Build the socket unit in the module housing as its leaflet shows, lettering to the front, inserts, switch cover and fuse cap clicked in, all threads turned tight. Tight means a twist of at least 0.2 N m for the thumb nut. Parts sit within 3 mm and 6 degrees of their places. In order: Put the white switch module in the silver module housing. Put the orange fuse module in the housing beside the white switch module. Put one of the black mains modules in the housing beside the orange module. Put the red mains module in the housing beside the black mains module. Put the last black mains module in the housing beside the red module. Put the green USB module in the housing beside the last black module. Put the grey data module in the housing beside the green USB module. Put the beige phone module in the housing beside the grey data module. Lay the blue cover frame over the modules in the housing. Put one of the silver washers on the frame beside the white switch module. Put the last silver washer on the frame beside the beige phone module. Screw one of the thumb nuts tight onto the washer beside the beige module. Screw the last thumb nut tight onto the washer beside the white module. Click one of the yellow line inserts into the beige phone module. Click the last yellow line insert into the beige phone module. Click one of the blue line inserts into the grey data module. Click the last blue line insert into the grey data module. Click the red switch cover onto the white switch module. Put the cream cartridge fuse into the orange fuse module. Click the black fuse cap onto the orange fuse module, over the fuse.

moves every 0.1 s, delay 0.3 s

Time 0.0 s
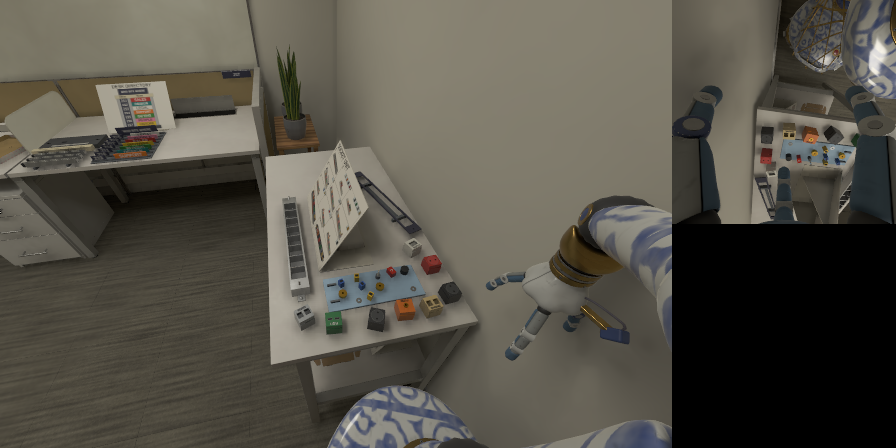C543 R592621314500600501401500515142t500418647i571541647m429541647e549532249

hold
R500497500
R500490500e500491500
R500482500e500482500
R500477500e500478500
R500474500e500479499
R500476500e500479499
R500480500e500479500
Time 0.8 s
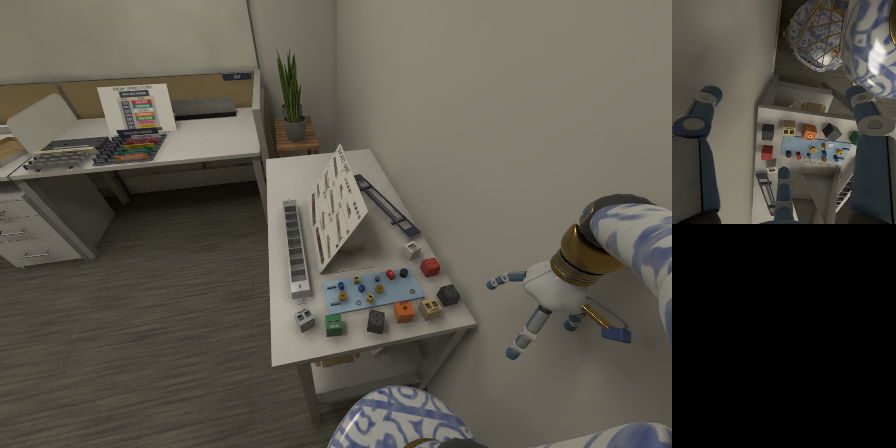C543 R592620314500600501401500515142t500418647i571541647m429541647e549534249

R500484500e500479502
Re500485503
R500498500
hold
hold
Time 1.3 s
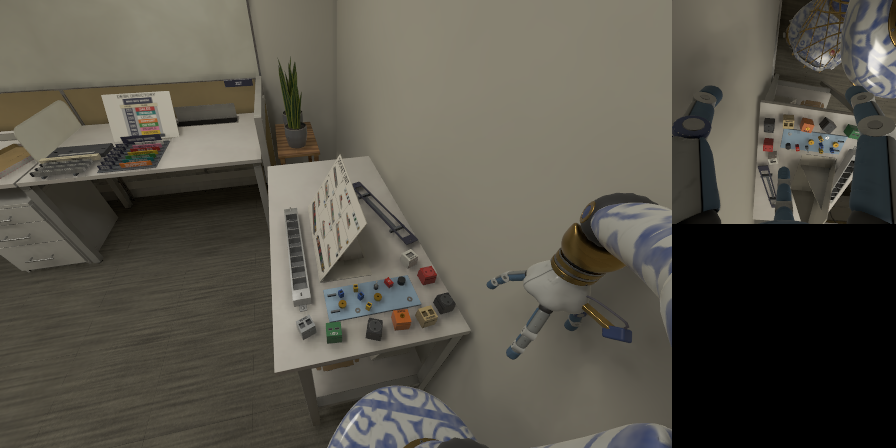C543 R592620314500600501401500515142t500418647i571541647m429541647e549533249

hold
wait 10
B499502500
B496506499
B493510498
B491515497
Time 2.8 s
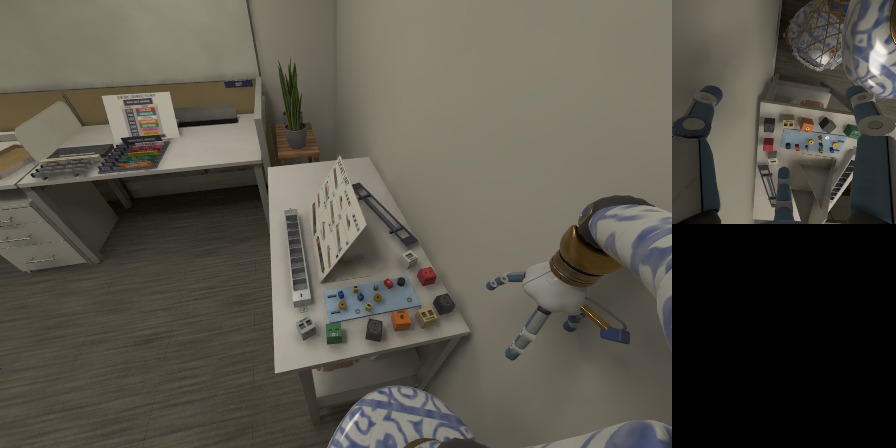C543 R592621314500600501401500515142t500418647i571541647m429541647e549532249

B488520496
B485524495
B483527494
B481530493
B479533493
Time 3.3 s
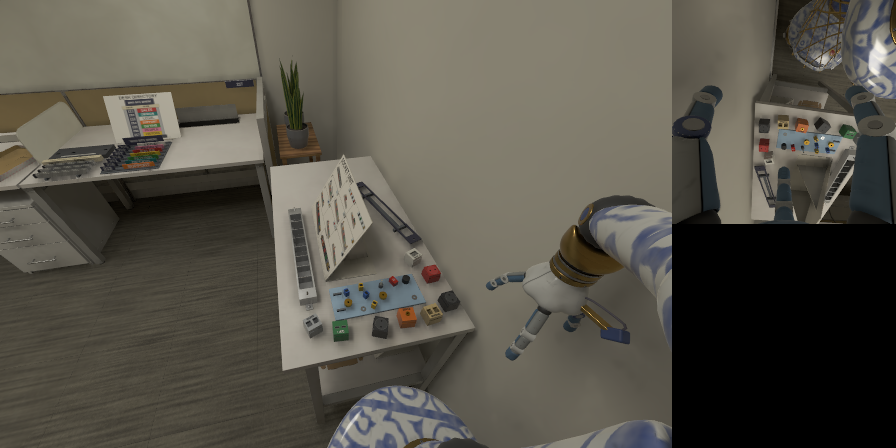C543 R592621314500600501401500515142t500418647i571541647m429541647e547532248

B477536493
B476538492
B476538492
B476539492
B476539492
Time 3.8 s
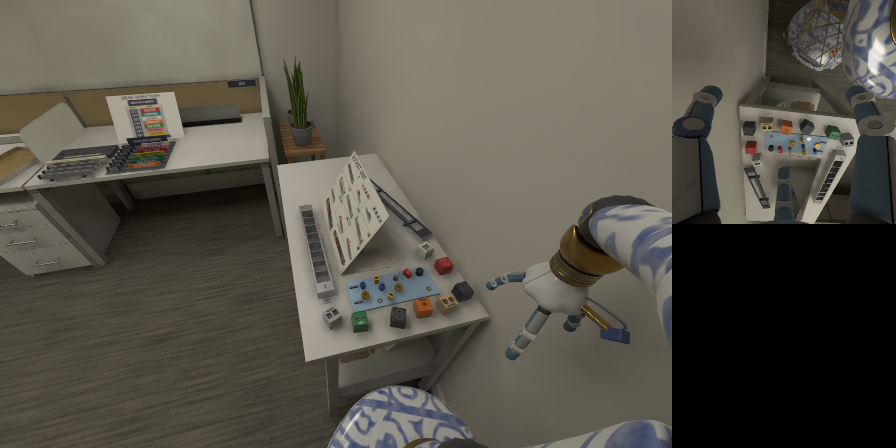C543 R592621314500600501401500515142t500418647i571541647m429541647e548532249

B477538492
B478536493
B479533493
B480531493
B482528494
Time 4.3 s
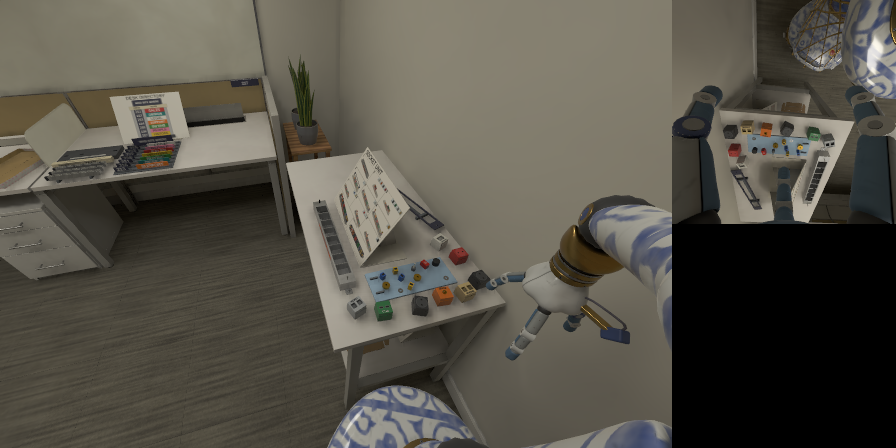C543 R592621314500600501401500515142t500418647i571541647m429541647e549532250

B484525495
B487521496
B490516497
B493511498
B495507499
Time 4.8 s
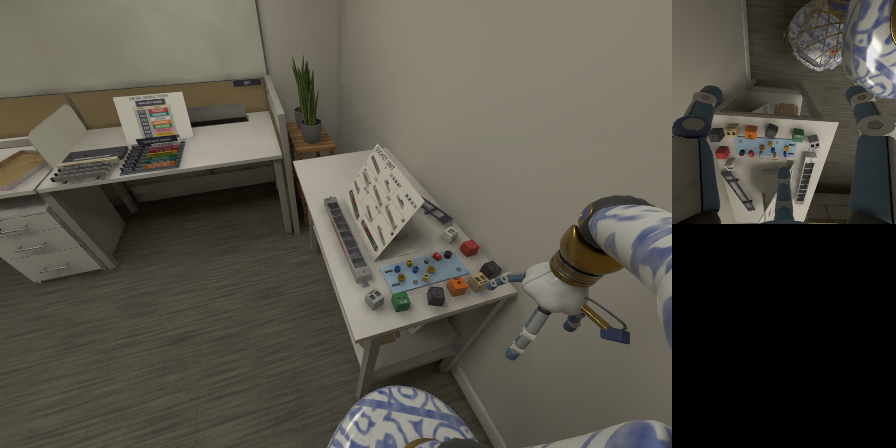C543 R592621314500600501401500515142t500418647i571541647m429541647e548532249

B498504499
B501504497
B503509494
B504516490
B506522486
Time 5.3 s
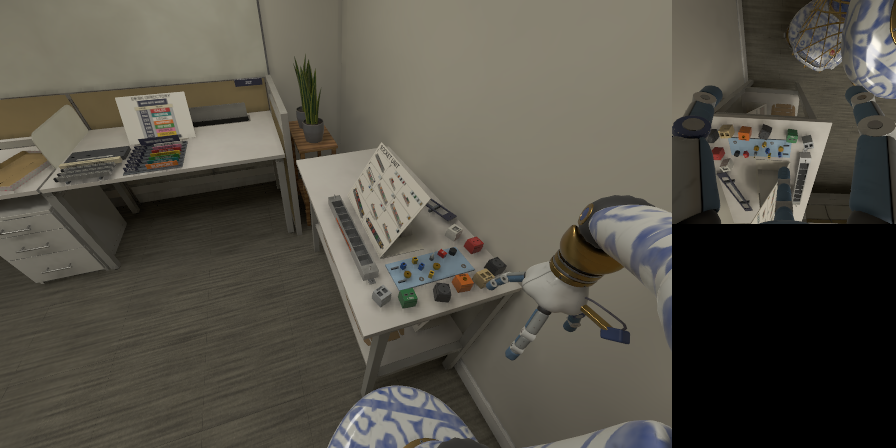C543 R592621314500600501401500515142t500418647i571541647m429541647e548532250

B507527482
B509533479
B510539476
B512543473
B513547470
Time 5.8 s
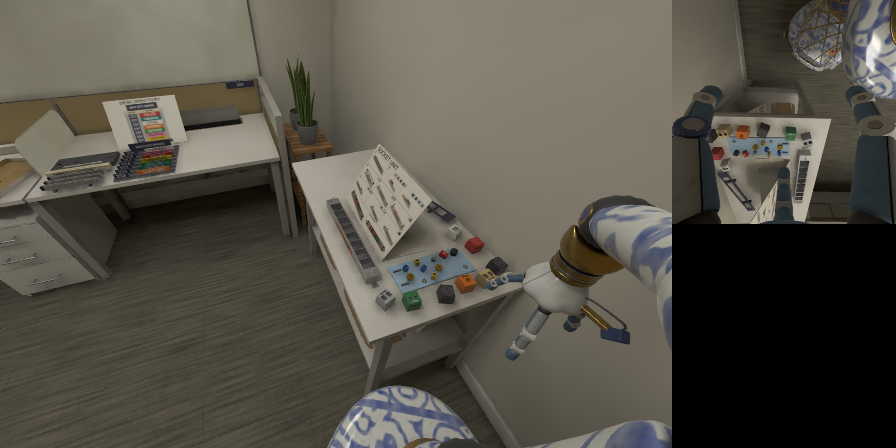C543 R592621314500600501401500515142t500418647i571541647m429541647e548532249

B514552467
B515555466
B516557464
B517559462
B517561461
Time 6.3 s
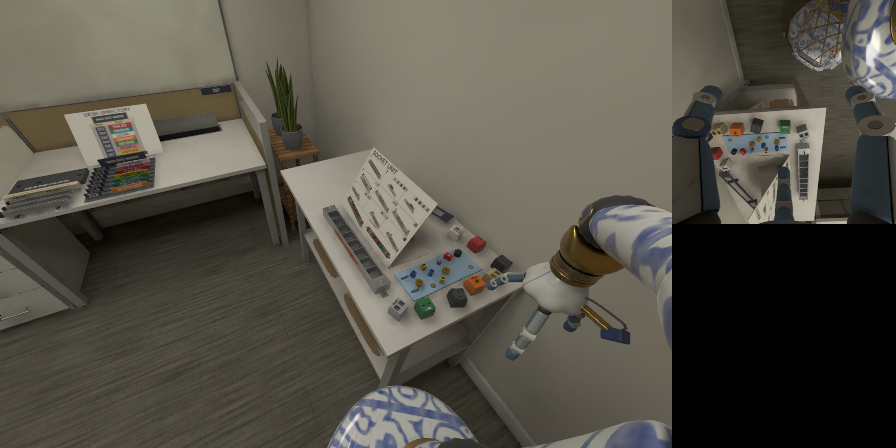C543 R592621314500600501401500515142t500418647i571541647m429541647e548532249

B517562461
B518563461
B518562461
B517561461
B516559462
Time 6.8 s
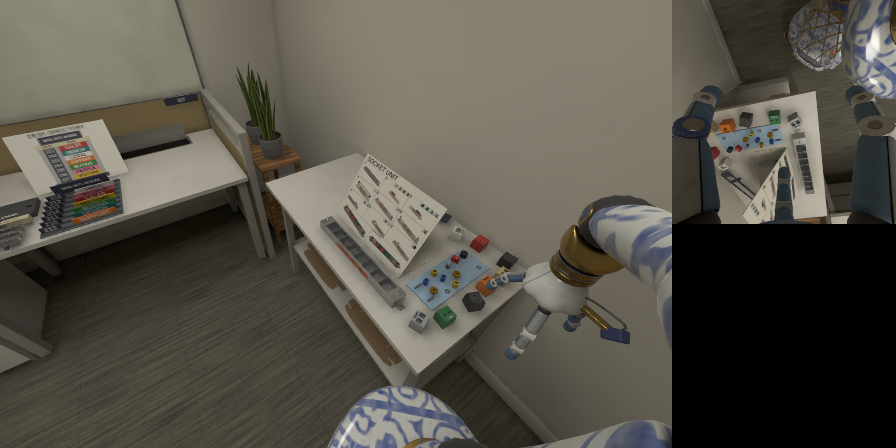C543 R592621314500600501401500515142t500418647i571541647m429541647e545532251

B516558463
B515555466
B514551468
B513547470
B512544472
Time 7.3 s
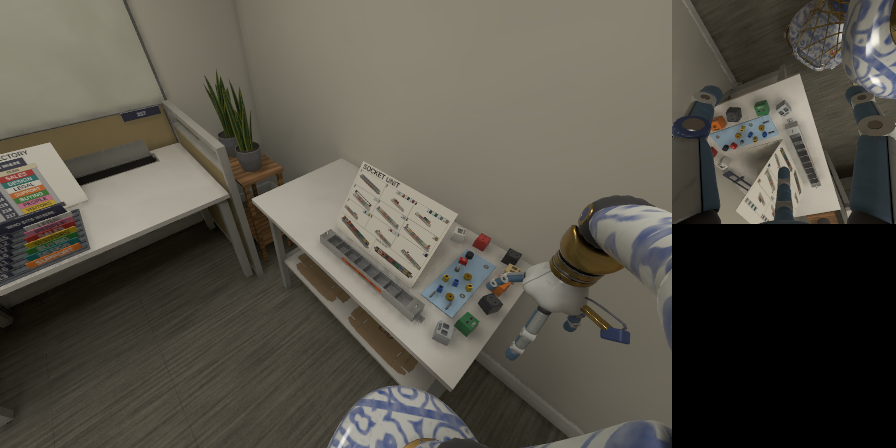C543 R592621314500600501401500515142t500418647i571541647m429541647e549532250

B510539476
B509533479
B507527482
B505521487
B504516490
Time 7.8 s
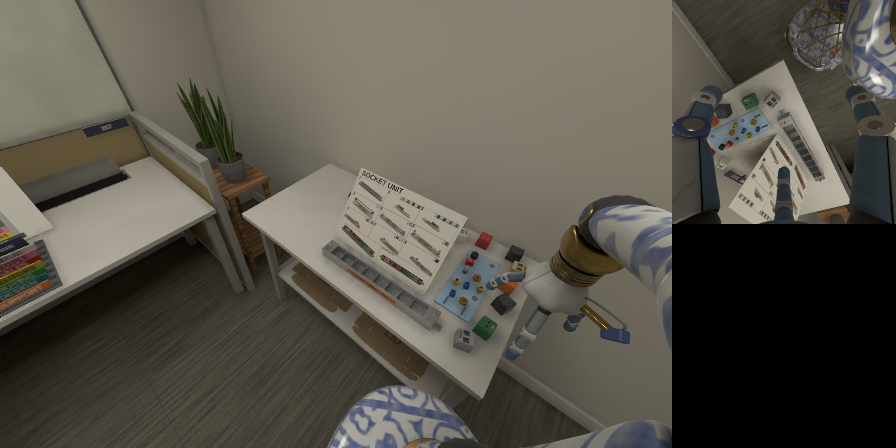C543 R592621314500600501401500515142t500418647i571541647m429541647e549532249

B503510494
B502504497
B504503494
B511507486
B519513477
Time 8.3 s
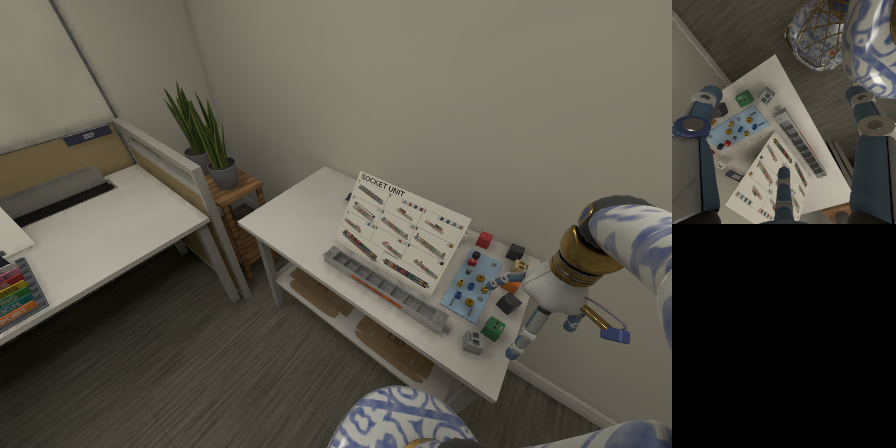C543 R592621314500600501401500515142t500418647i571541647m429541647e549532249

B526517468
B532521459
B538524453
B543527448
B545528444
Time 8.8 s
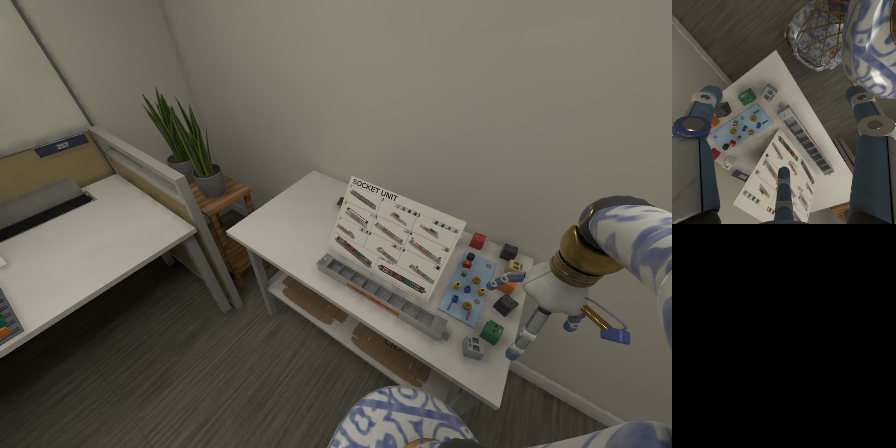C543 R592621314500600501401500515142t500418647i571541647m429541647e549532250

B546529442
B548530442
B547529444
B543527447
B539525451
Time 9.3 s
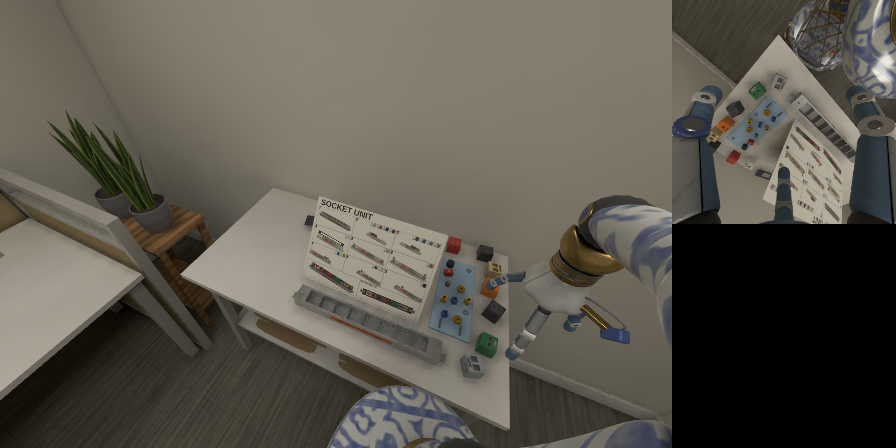C543 R592621314500600501401500515142t500418647i571541647m429541647e548532250

B534522457
B529518465
B522514473
B513509483
B506505492
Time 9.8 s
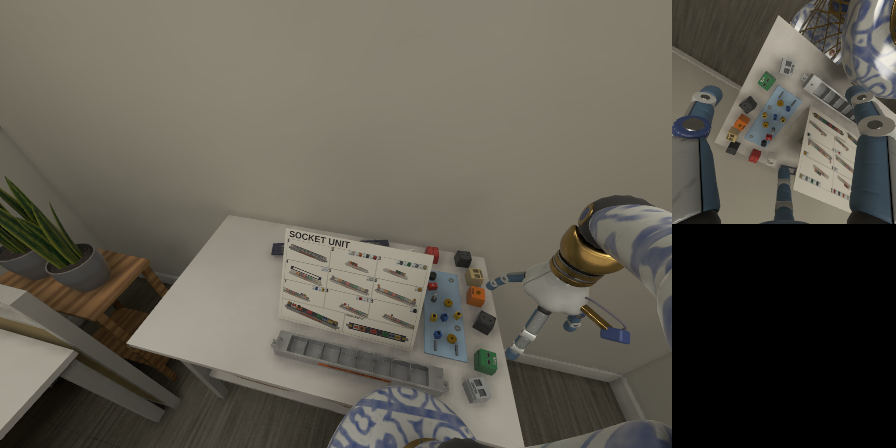C543 R592621314500600501401500515142t500418647i571541647m429541647e549532249

hold
hold
hold
R501503508500505500500t500502500i498499500m502499500
R503507518500512500500t500508500i493496500m507496500
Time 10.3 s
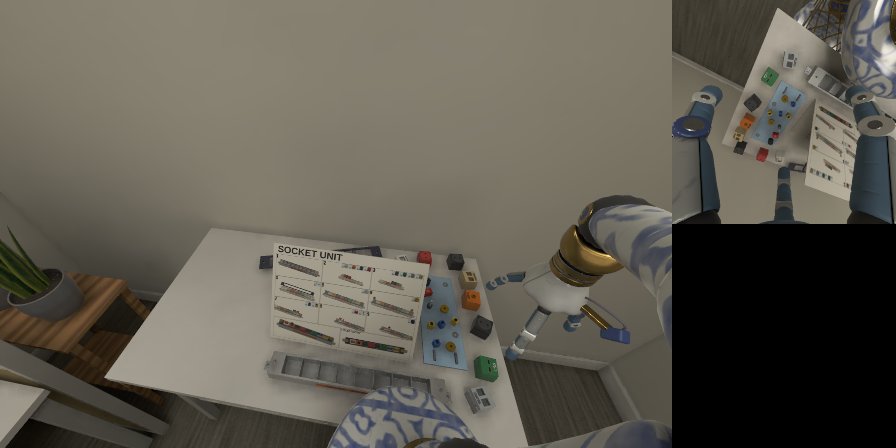C543 R592621314500600501401500515142t500418647i571541647m429541647e549532249

R505513531500521500500t500512500i490494500m510494500
R506517542500529500500t500511500i491495500m509495500
R507521553500535500500t500508500i491495500m509495500
R507524560500539500500t500506500i491495500m509495500
R503527562501537499500t500505500i491495500m509495500
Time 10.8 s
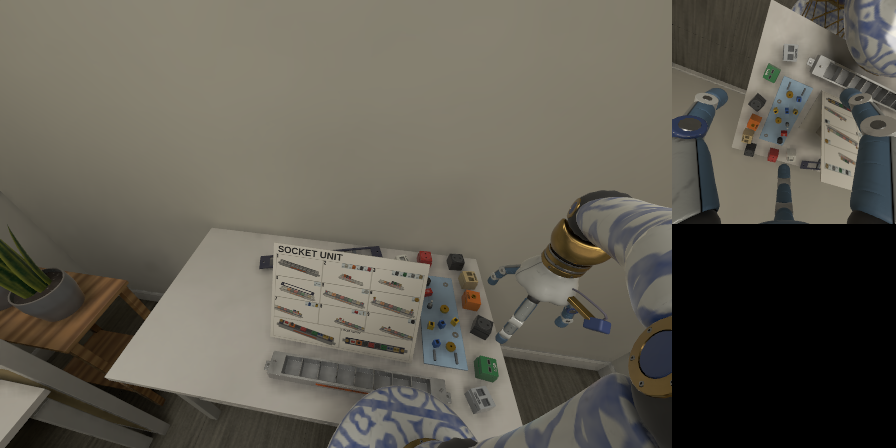C543 R593624322500600500405500532132t500426647i564537647m436537647e549532259

R496529561501533499500t500505500i491495500m509495500
R488530558502527499500t500507500i491495500m509495500
R481531557502522499500t500508500i491494500m509494500
R475532554502517500500t500508500i490494500m510494500e488532543
R471533552501513500500t500508500i490494500m510494500e486533539
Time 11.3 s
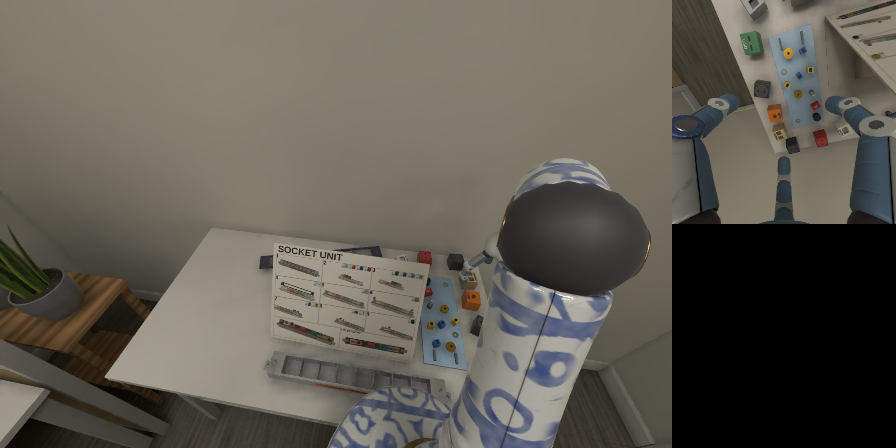C543 R594637353500600499445501584104t500437647i550529647m450529647e549542293

R467532550501509500500t500508500i491495500m509495500
R464532548502506500500t500508500i495497500m505497500
R463533547502505499500t500510500i497498500m503498500
R463533546502504500500t500503499i495497499m505497499
R466531542501503500500t500512497i482490494m518490494
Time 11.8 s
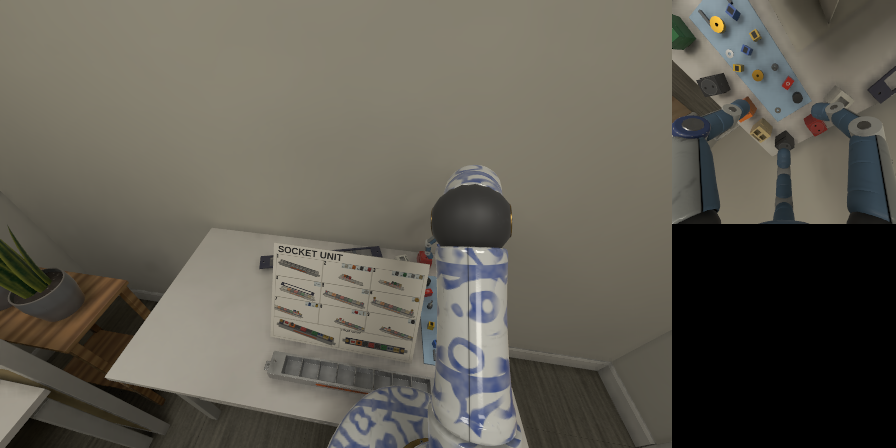C543 R581655381500600498472501596074t500450647i536521647m464521647e544561316

R473528535501503500500t500504500i500500499m500500499
R482523523502502500500t500509499i494497498m506497498
R490516512t500499501i509505502m491505502
R496508506
R499504503i506504502m494504502
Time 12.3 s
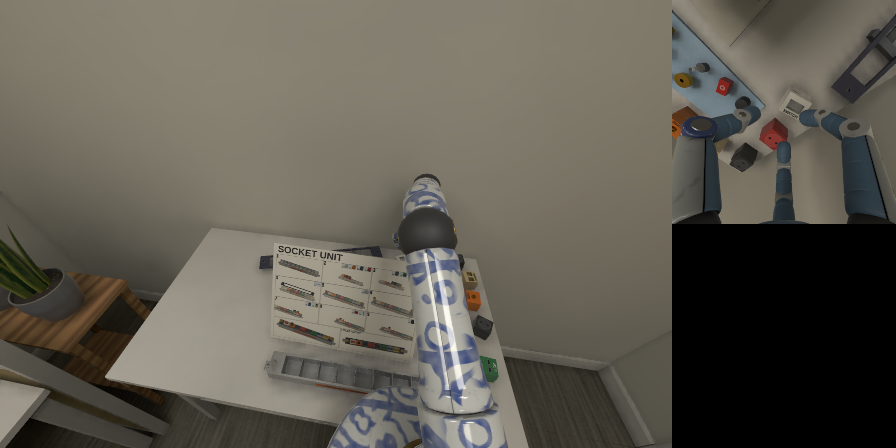C543 R562672404500600498480502598046t500463645i524514644m476514644e539583331

hold
hold
R500499500500501500500
hold
hold
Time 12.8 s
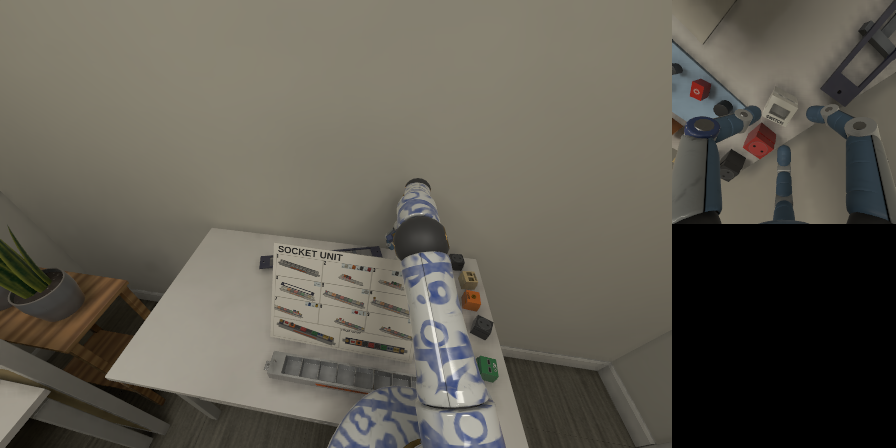C543 R559677408500600500480500598060t500462646i532519647m468519647e539588333

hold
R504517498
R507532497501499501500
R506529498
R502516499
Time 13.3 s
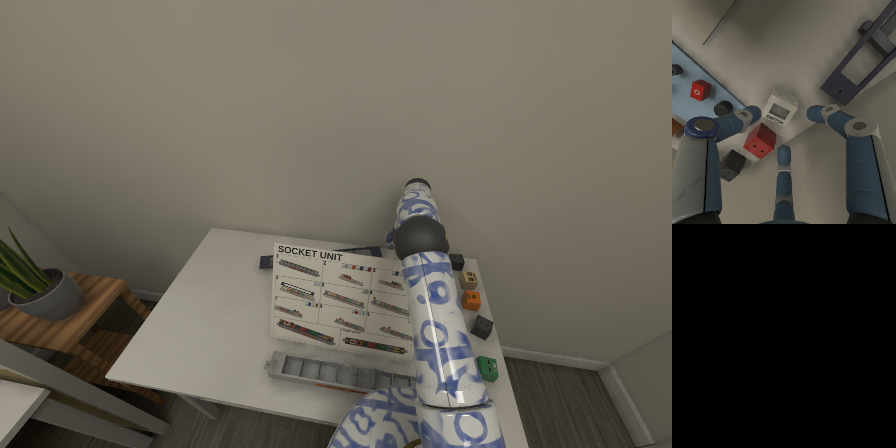C543 R560680407500600500481500598060t500462646i533519647m467519647e539590333

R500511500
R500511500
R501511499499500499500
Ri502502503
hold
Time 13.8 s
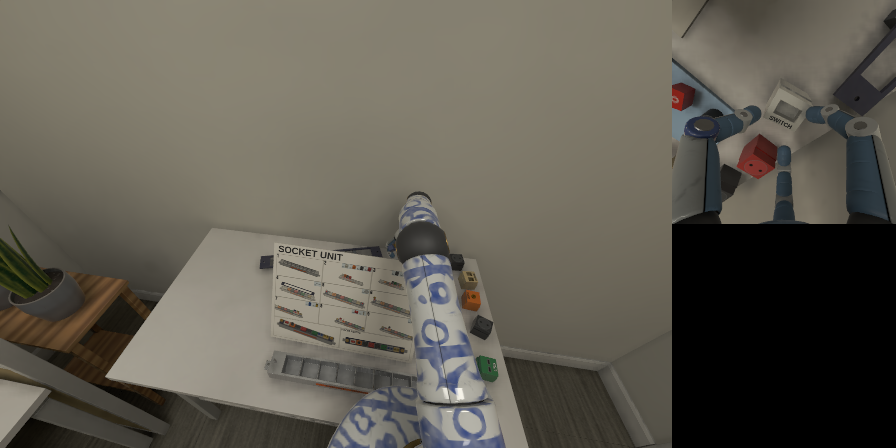C543 R561688408499600502480498598059t500462646i531518645m467519647e541593335

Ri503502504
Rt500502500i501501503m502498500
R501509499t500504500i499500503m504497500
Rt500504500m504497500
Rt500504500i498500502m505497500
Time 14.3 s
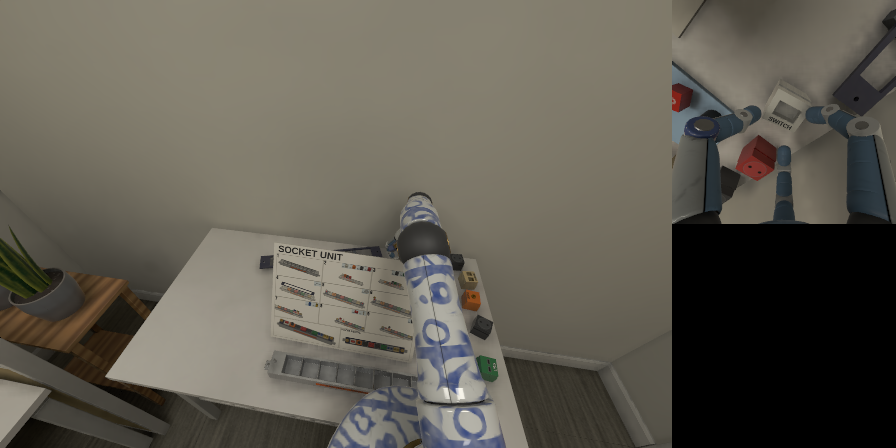C543 R561688408497600502480498598058t500463646i532518644m468519647e541593335

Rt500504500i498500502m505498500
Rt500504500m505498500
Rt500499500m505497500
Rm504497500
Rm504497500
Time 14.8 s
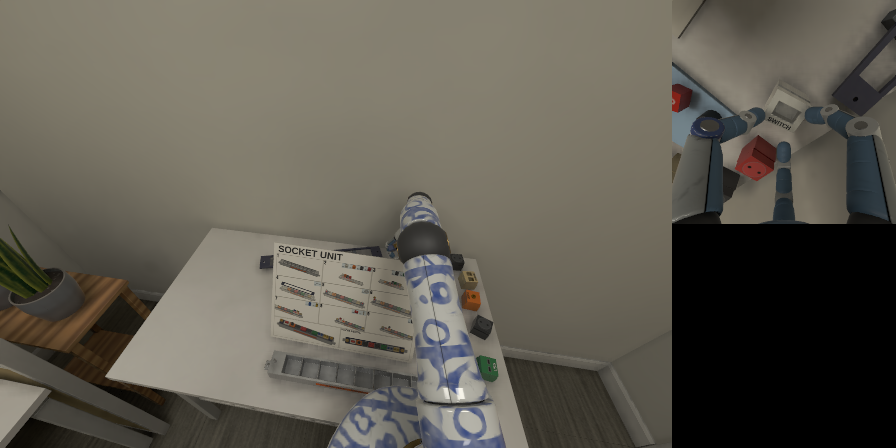C543 R561688408497600502480498598049t500468647i531518644m475515647e542593335

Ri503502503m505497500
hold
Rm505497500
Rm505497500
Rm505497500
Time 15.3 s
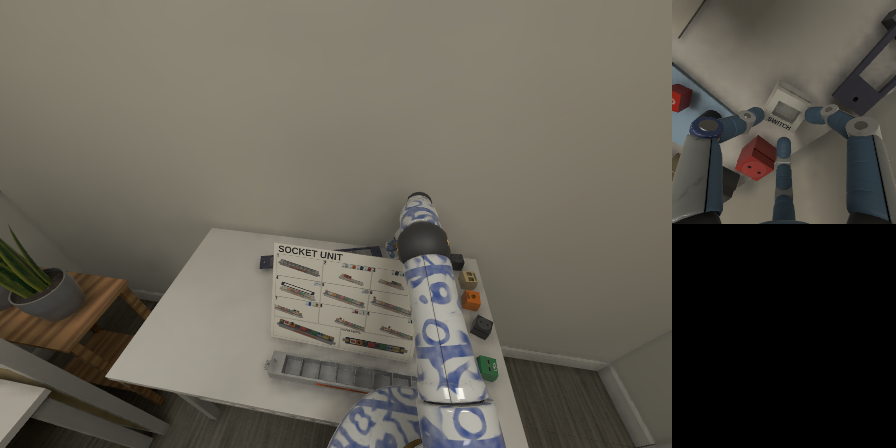C543 R561688408498600502480498598046t500466647i531517644m480511647e541593335

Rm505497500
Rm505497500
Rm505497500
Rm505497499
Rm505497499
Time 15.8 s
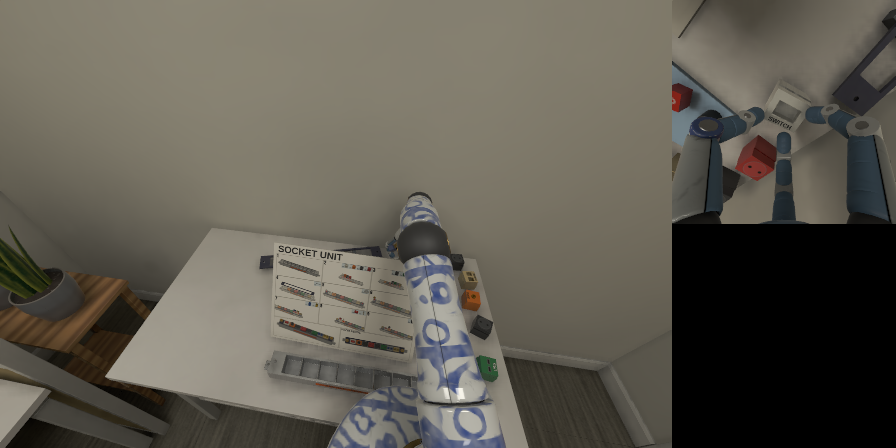C543 R561688408498600502480498598040t500466647i532518644m488507647e541593335

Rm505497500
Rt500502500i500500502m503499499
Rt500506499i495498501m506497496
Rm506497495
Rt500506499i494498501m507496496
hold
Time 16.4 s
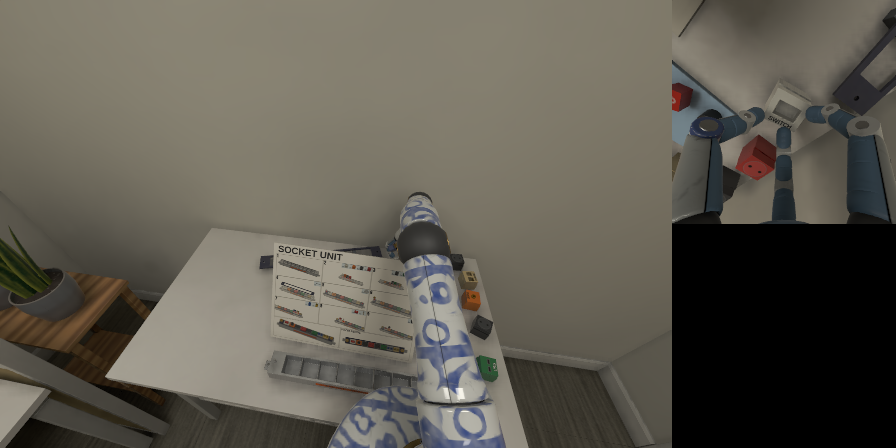C543 R561688408498600502480498598036t500467647i532517644m493504647e541593335

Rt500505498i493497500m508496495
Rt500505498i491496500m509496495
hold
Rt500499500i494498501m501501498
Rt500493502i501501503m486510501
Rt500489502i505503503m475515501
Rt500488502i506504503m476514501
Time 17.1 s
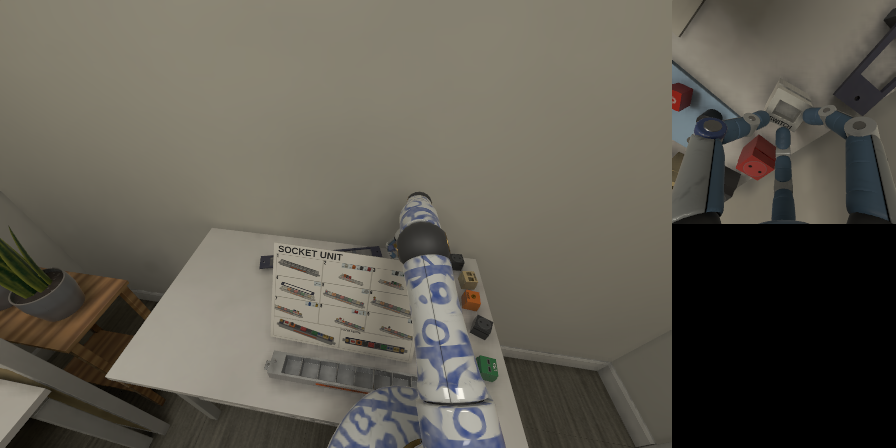C543 R561688408498600502480498598029t500473645i528516644m493503646e541594335

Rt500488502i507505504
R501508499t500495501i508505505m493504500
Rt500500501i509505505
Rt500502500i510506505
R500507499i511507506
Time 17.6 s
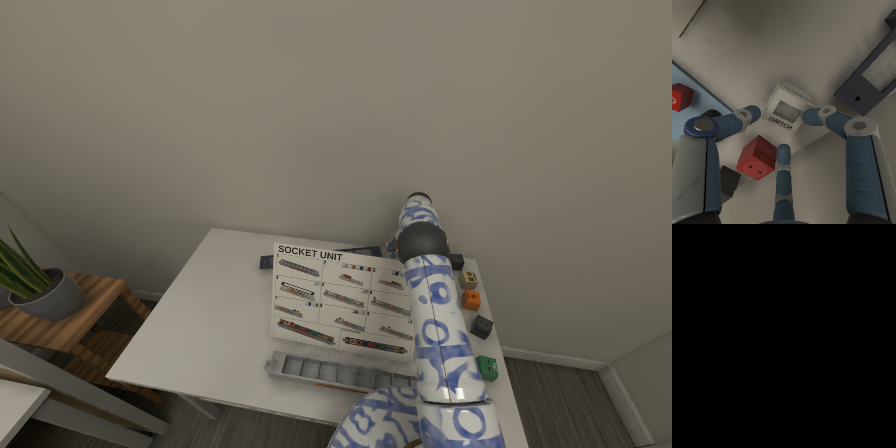C543 R561688408498600502480498598057t500460647i528516643m468518646e541594335

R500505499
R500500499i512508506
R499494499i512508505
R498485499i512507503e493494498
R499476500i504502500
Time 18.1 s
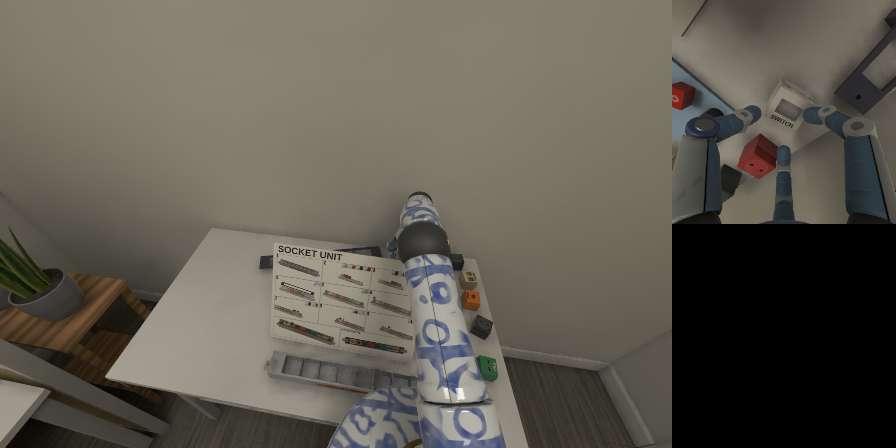C543 R562687407498600501480498598058t500462647i531518647m467519647e541593335

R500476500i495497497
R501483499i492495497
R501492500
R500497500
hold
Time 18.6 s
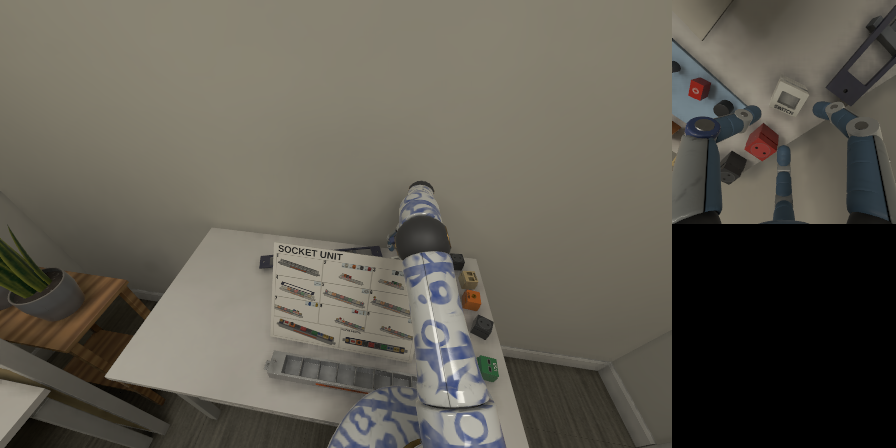C543 R562678407500600501480499598064t500462647i538522648m467519647e540588333

hold
R491517497500496500500
R484531495500493500500
R487527496500495500500
R495516498
R500511499
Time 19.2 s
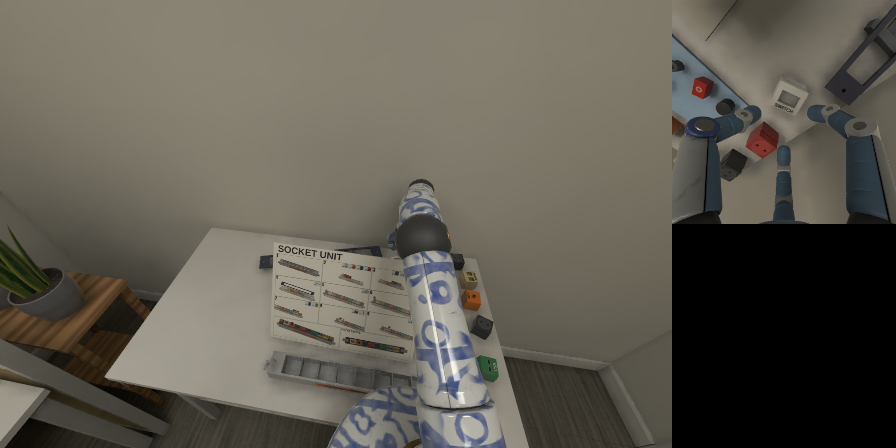C543 R560679406500600500478499598060t500462647i533519647m467519647e539588333

R500510500
hold
R500501500
hold
hold
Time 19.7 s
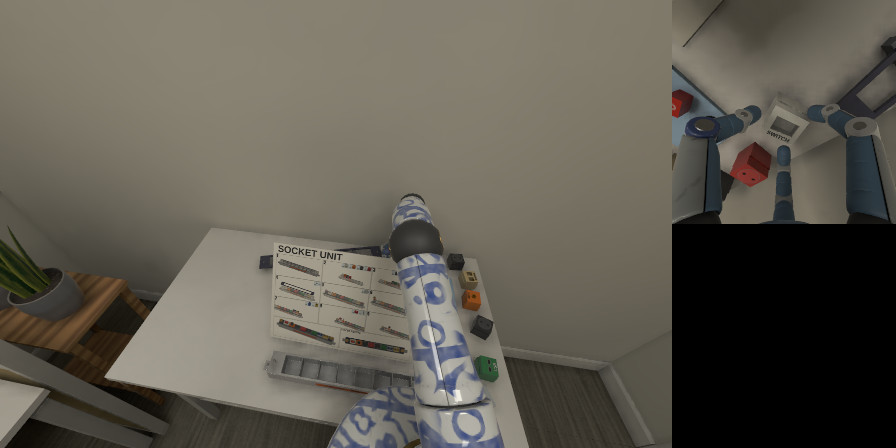C543 R557689405500600500474500596060t500462647i533519647m467519647e537592334

Rt500503500i497498500m503499500
Rt500505500i495497500m505498500
Rt500505500
Rt500505500i495497500m504497500
Rt500505500i495497500m504497500
Rt500505500i495497500m504497500
Rt500505500i499500500m501500500
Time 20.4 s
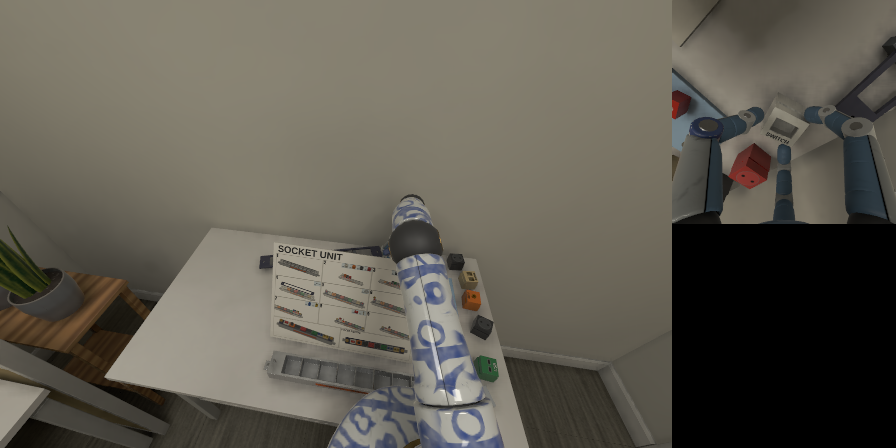C543 R557690405500600500474499597052t500467647i530517647m471517647e537592334

Rt500502499i496498498m504498498
Rt500505498i491495497m509496497
Rt500506497i488493495m512493496
hold
Rt500506498i489495496m511495497
hold
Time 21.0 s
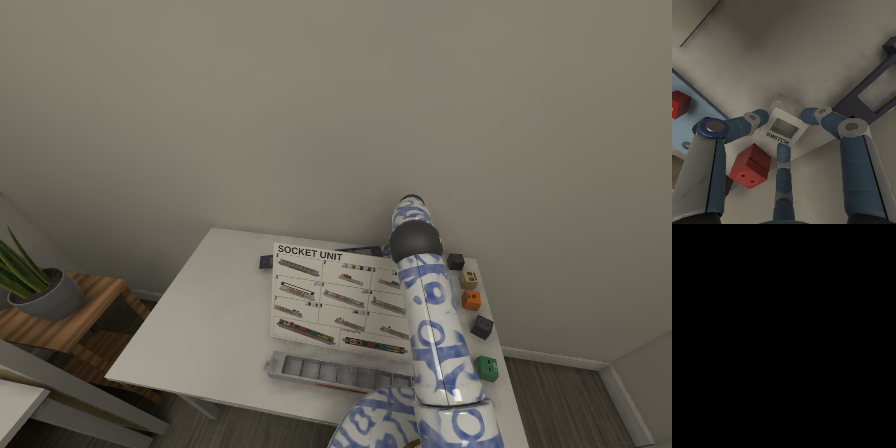C543 R557690405500600500474499597044t500472646i527515647m473515646e537592334

hold
R500497500m511496496
R500493500
R500487500
R500480500
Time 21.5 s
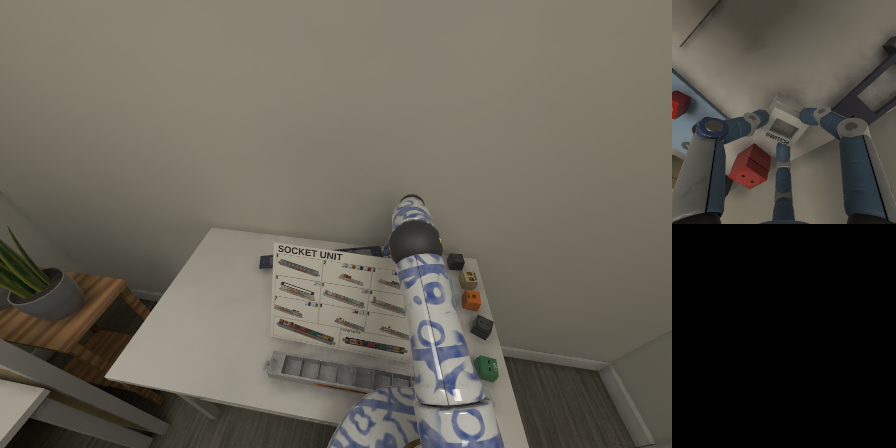C543 R557690405500600500474499597043t500472646i526514646m474514647e537592334

R501468499
R501456498i489497496
R504446491500504500500e496468486
R508443482499511500500e494463481
R515452466499520500500
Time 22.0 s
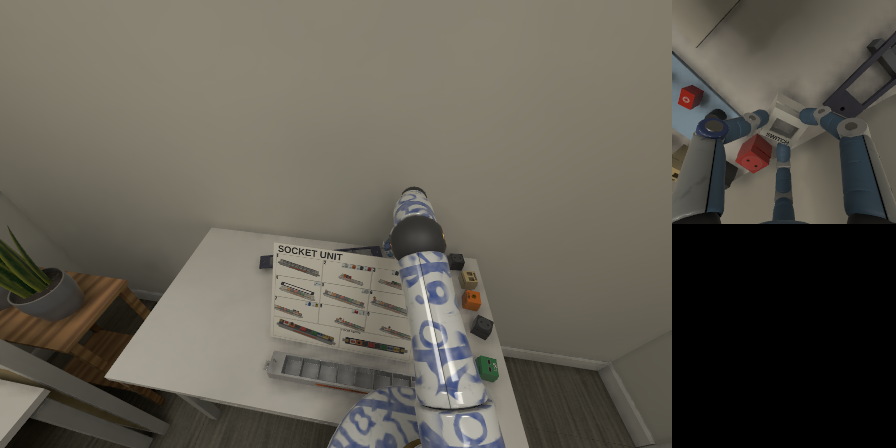C543 R557680405500600501474499597043t500472646i526514646m474514646e537586332

R521465453499528500500
R524479444499533500500
R526489440499536500500
R526493438498537500500
R524494437498537500500e496475470
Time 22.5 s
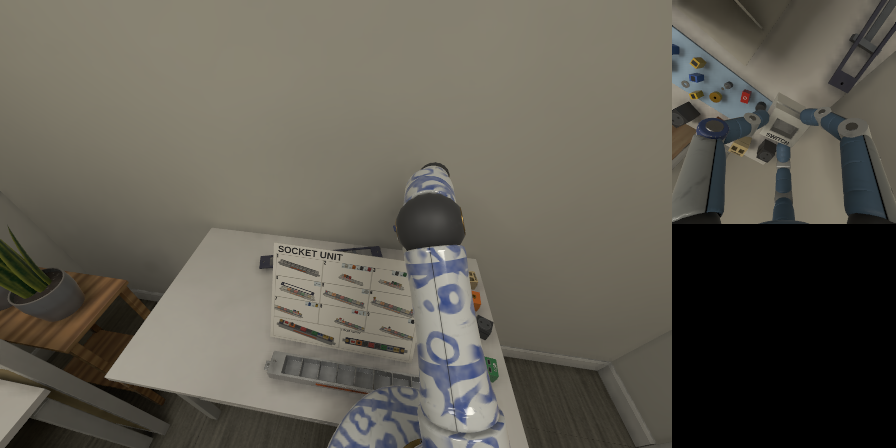C543 R563655392500600501501499600043t500472646i526515646m474514646e535565319

R518495436499537500500e494476467
R508495436499536500500
R492495437498533500500
R475496441498528500500
R459499452498519499500
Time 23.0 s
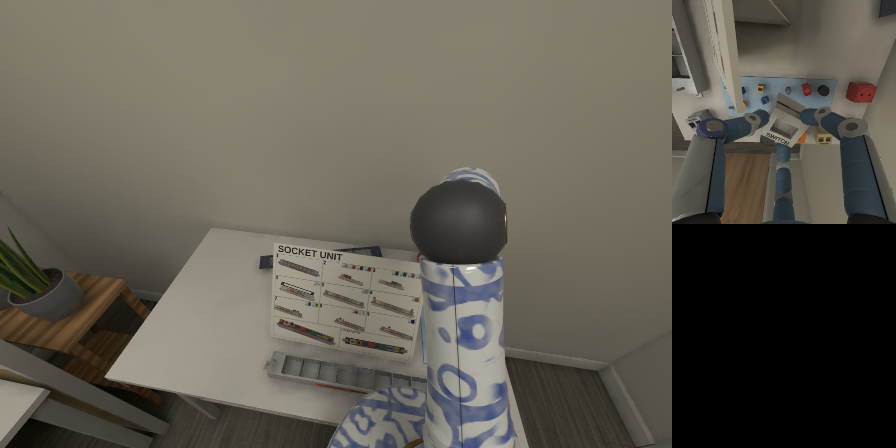C543 R576650359499600502564499577043t500472646i526515646m474514646e533547301

R447501464498511499500e502484450
R440501474498505500500i489496497m512497496e508488458
R436501481e515492469
R436502485499499500500
R436502486499498500500
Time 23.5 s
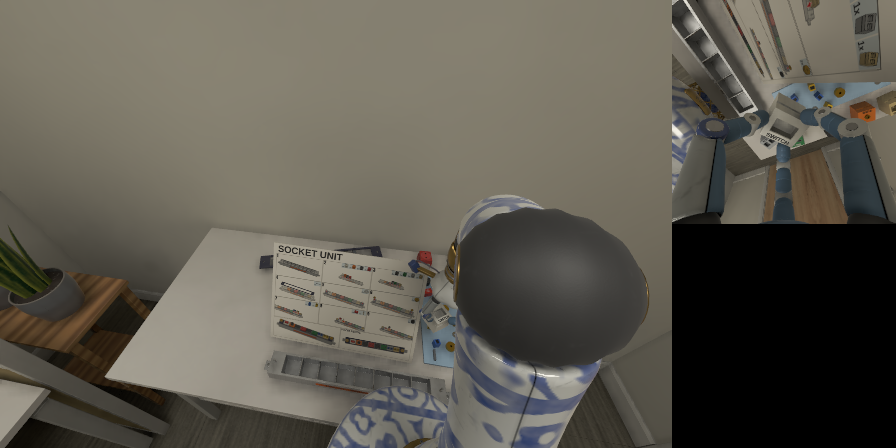C543 R561649331500600501591499542043t500472646i526515646m474514646e533535273

R434501486500498500500
R434502486
R435503487500500501500
R435505487500502502500e461506496
R435509489500506502500e453510494
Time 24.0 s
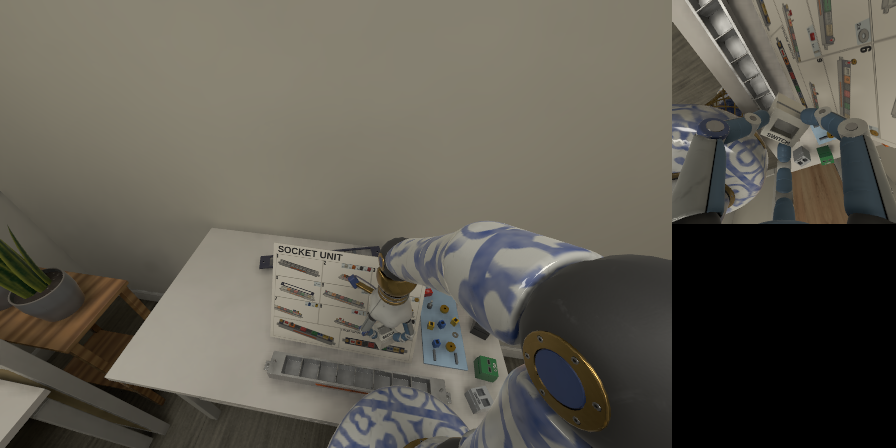C543 R522650321501600500590499543043t500473646i526515647m474515646e535533262

R435513491500511501500
R437521494500520501500i487496496m511495496
R441528497500528501500
R451533500500530501500
R462533501500528501500
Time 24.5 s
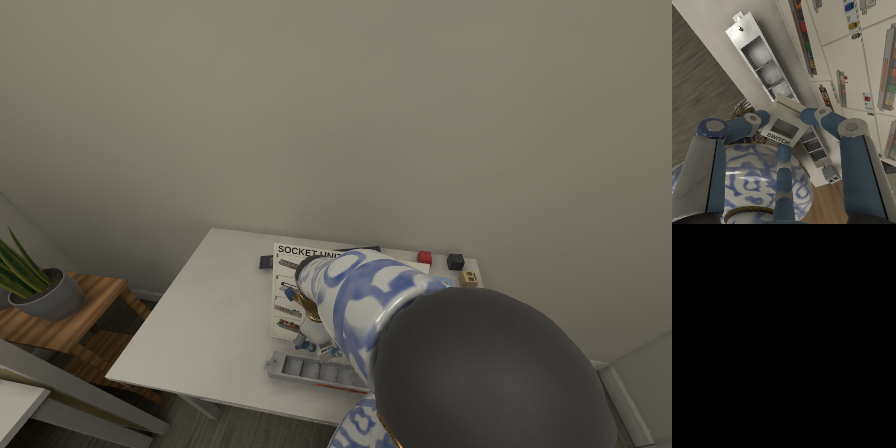C543 R491654316501600500594499535043t500473646i526515647m474515646e515537260

R477527501501519502500
R489519501501510502500
R496511501
R498505501500502501500
hold
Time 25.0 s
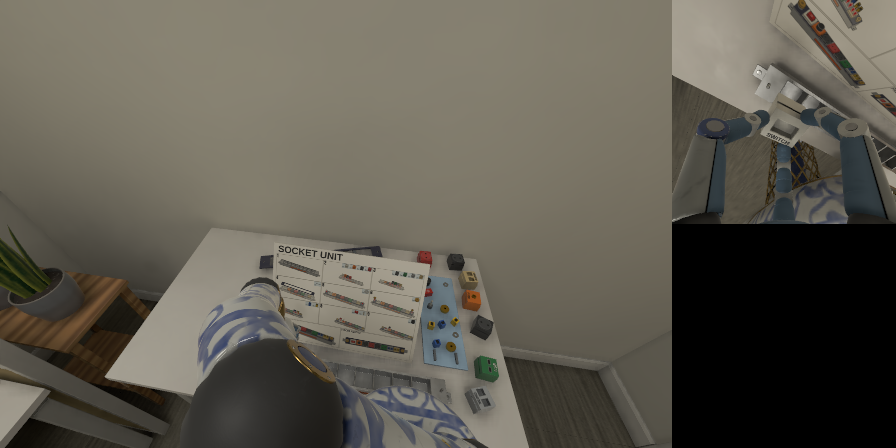C543 R467670315501600500599499489043t500473646i526515647m474515646e490552259

hold
hold
hold
hold
R502500501
R505501502500499500500
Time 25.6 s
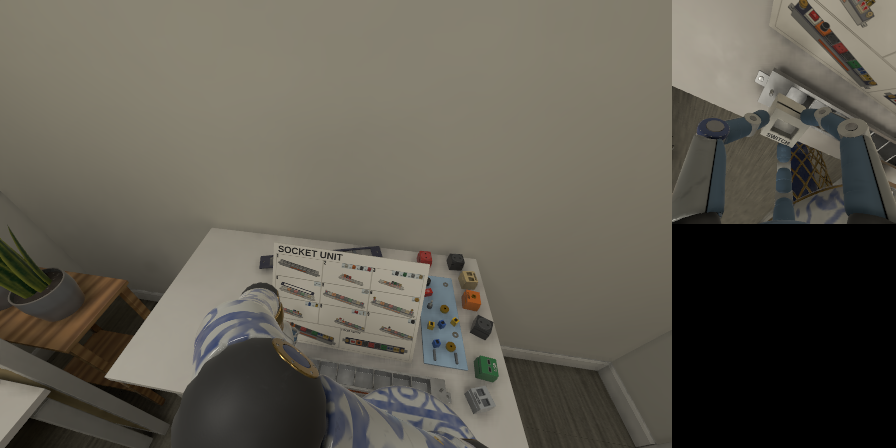C543 R466673315500600500599500484043t500473646i526515647m474515646e488554260

R506502502t500504499m512497496
R506502502
R505502503
R505502503i488497497
R506502502
R505501502499499500500
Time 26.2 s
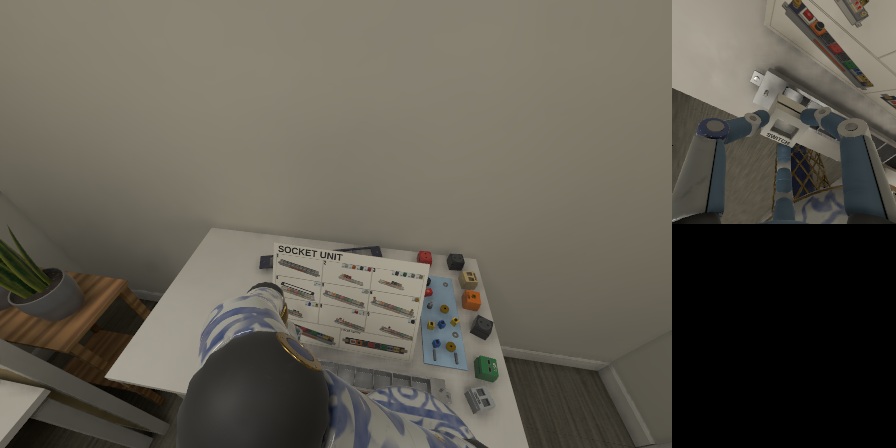C543 R468674316500600500599500485043t500473646i526515647m474515646e488553262

R503501501m512496496
Ri487496496
R501500500
R501499500i488497496
hold
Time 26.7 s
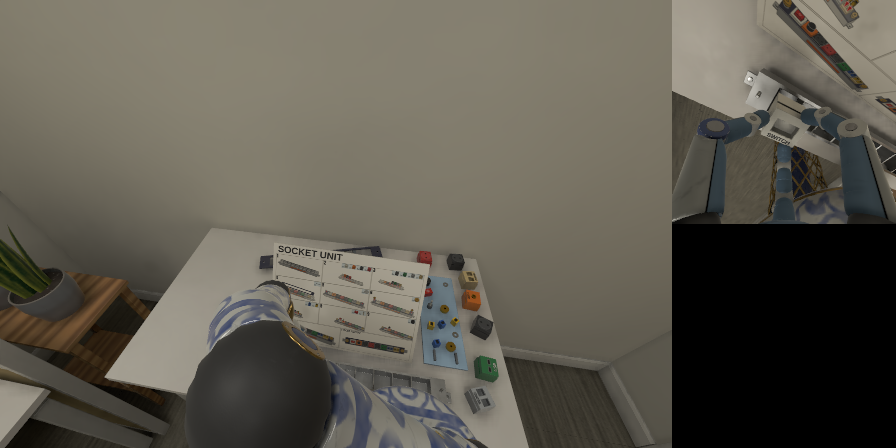C543 R470675317500600499599500486043t500473646i526515647m474515646e489553264

hold
hold
R500506500501501499500
R501511499502501499500
R500512499
R500512500
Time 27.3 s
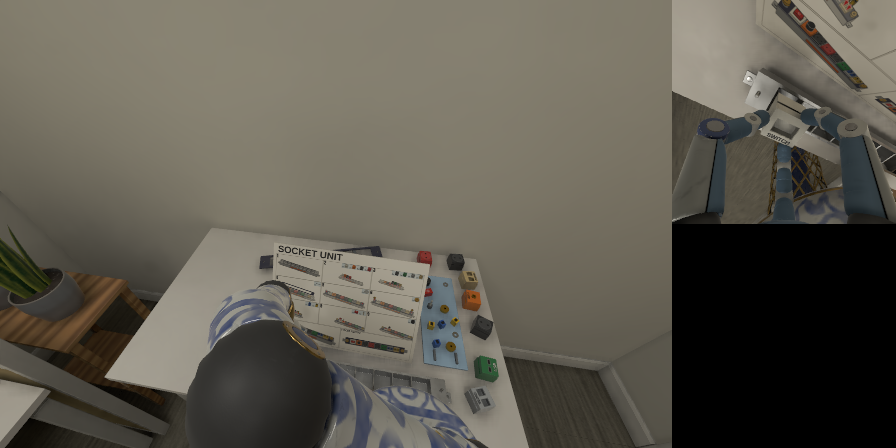C543 R471675317500600499599500486043t500473646i526515647m474515646e489553264

R500514501
R500515500
R500516500
R500515500
R500509500
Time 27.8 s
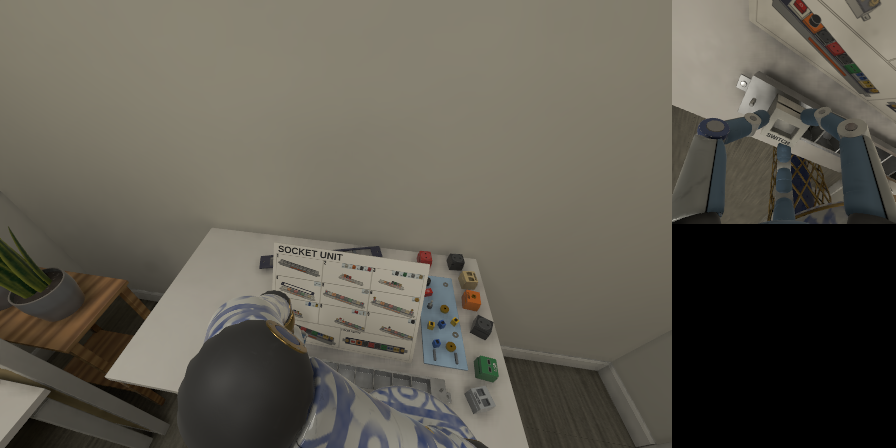C543 R471683317501600501599499485043t500473646i526515647m474515646e485557266

R501502500
hold
hold
Rt500503499i491498497m509497497
Rt500501500i497499499m503499499
